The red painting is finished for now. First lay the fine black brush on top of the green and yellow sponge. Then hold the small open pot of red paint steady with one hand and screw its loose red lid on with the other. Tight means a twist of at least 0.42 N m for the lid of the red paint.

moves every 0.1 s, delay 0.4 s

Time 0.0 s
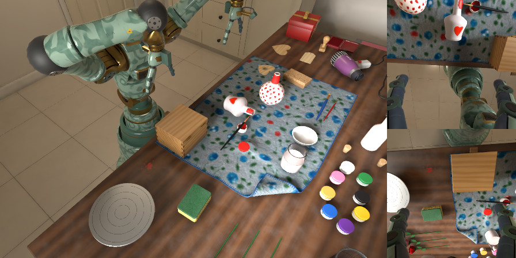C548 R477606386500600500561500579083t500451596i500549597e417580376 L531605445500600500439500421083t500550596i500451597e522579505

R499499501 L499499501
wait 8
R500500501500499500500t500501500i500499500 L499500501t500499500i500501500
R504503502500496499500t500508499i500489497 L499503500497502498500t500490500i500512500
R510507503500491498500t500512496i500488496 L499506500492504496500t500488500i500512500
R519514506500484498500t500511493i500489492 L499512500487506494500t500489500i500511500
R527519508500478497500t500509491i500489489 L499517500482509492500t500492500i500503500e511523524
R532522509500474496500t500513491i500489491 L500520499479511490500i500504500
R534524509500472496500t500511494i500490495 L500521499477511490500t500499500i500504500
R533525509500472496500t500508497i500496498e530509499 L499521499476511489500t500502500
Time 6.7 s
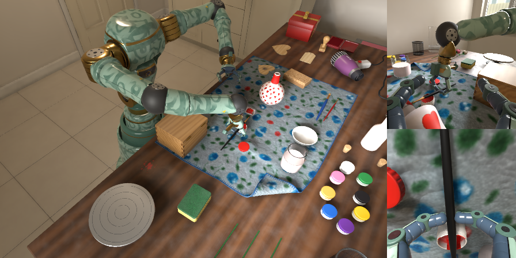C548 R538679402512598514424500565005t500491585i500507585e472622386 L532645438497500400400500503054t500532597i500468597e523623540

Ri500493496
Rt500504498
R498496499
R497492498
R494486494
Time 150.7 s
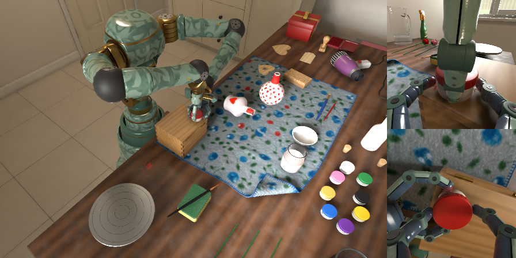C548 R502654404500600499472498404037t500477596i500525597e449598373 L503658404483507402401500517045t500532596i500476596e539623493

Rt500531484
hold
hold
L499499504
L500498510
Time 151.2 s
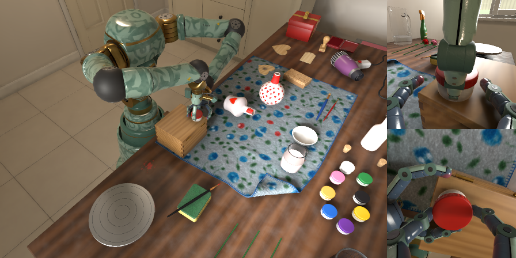C548 R502654404500600499472498404033t500479596i500523596e449598373 L503658404483507402401500517058t500535596i500466596e539623493

L502496517
L503495524
R498497500 L504492531e496502540
R499494500 L505490535e492504549
R502491501500498500500 L505489535e488503550
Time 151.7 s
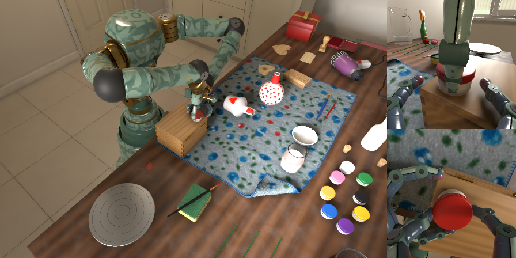C548 R502654404500600499472498404033t500479596i500523596e449598373 L503657407483507402401500517058t500535596i500466596e539623495

R506490502500495500500 L504489533e484504549
R514492502500490500500 L503491525e484506538
R521495502501486500500 L501494516e488506524
R528498503501482499500 L500497508
R531499503501479499500 L499499502
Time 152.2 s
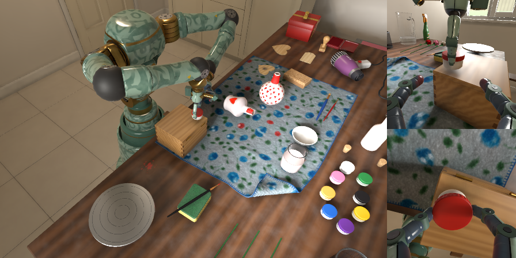C548 R503651404499600499476498403033t500479596i500523596e449597374 L507652426484507402401500517058t500535596i500466596e533624522

R532501504500478500500
R533503504500478500500
R533508504500478500500
R533513504500478499500
R533517503500478499500
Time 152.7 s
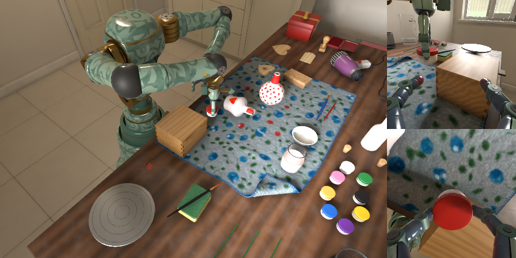C548 R519650406500600500509500400033t500479596i500523596e461601380 L507651430483507402401500517058t500535596i500466596e530626529

R532521503500479500500
R528524503500481500500
R522525503500485500500
R514526501500490499500
R506525501500495499500
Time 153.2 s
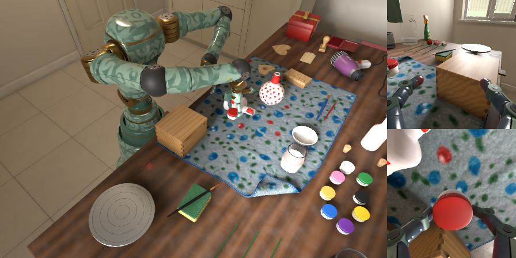C548 R537658408500600500548500412033t500479596i500523596e476611393 L507651430483507402401500517058t500535596i500466596e530626529

R501519500
R499512500500499500500
R498506500
hold
R497499500
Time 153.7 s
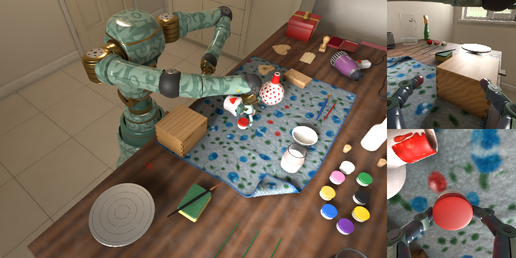C548 R545671409500600500562500421033t500479596i500523596e482620402 L507651430483507402401500517058t500535596i500466596e530626529

hold
hold
hold
hold
hold
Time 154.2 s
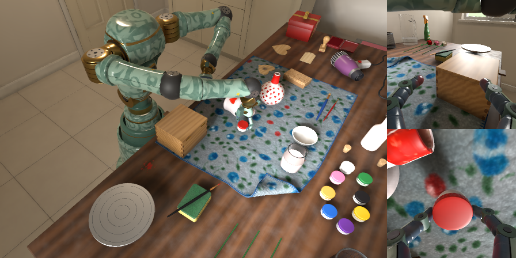C548 R545673409500600500562500422033t500479596i500523596e482622403 L507651430483507402401500517058t500535596i500466596e530626529

R497499500 L498498499
hold
hold
hold
R498500500
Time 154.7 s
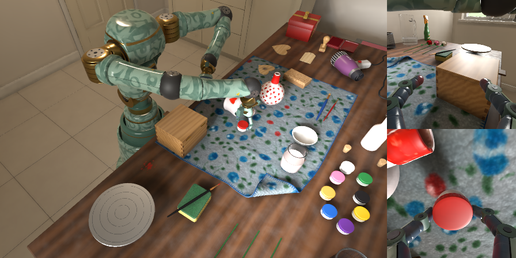C548 R545673409500600500562500422033t500479596i500523596e482622402 L507651430483507402401500517058t500535596i500466596e530626529

R498502500
R498504500
R498505500
R498505500
R498504500
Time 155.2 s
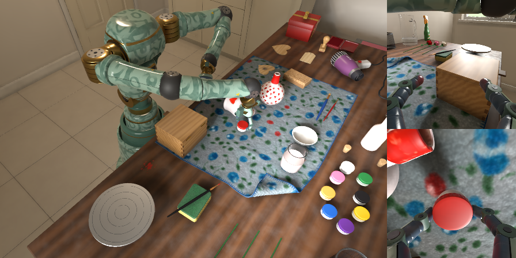C548 R545674409500600500562500422033t500479596i500523596e482623402 L507651430483507402401500517058t500535596i500466596e530626529

R498502500
R498501500
hold
hold
hold
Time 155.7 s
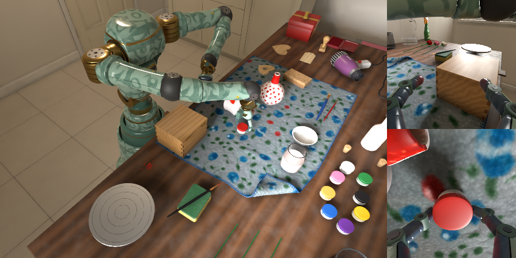C548 R545677409500600500562500422033t500479596i500523596e482624403 L507651430483507402401500517058t500535596i500466596e530626529

hold
Rt500526488i500462479
Rt500512497i500482495
Rt500499500i500501500
Rt500497500i500502500
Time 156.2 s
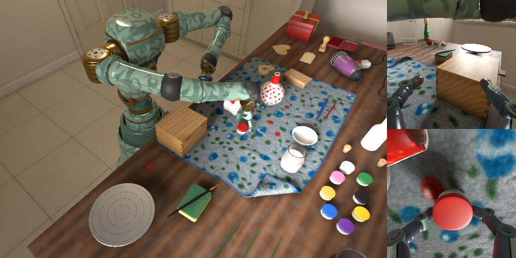C548 R545677409500600500562500422033t500479596i500523596e482625403 L507651430483507402401500517058t500535596i500466596e530626529

Rt500496500i500504500
Rt500491500i500508500
Rt500491500
Rt500494500
Ri500502500
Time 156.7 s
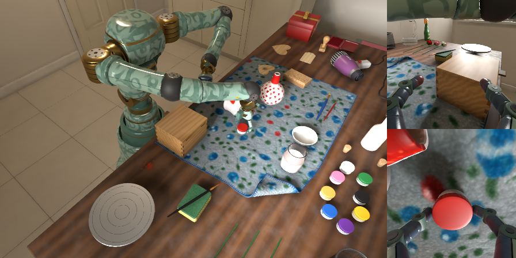C548 R545677409500600500562500422039t500476596i500525596e482625403 L507651430483507402401500517058t500535596i500466596e530626529

hold
hold
hold
hold
hold
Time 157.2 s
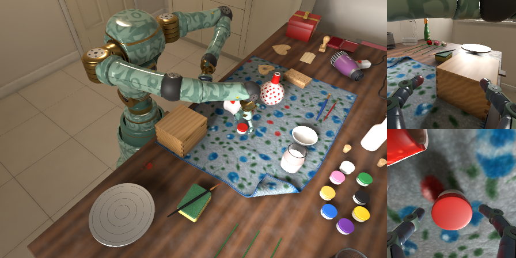C548 R545677409500600500562500422055t500467596i500533597e482625403 L507651430483507402401500517058t500535596i500466596e530626529

hold
R497496500
R497491500e501493501
R498482500
R498473501
